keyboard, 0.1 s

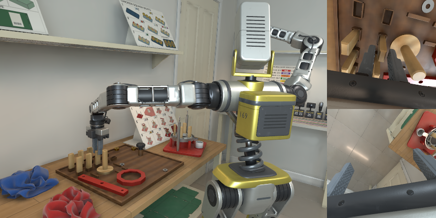R 502 4 1338, 0 100 0, -97 0 -26, 110. L -300 433 1072, 0 100 -1, 82 0 -57, 24. Base. Camera 522, 1 20 98, 100 -4 0

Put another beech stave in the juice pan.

L> f1
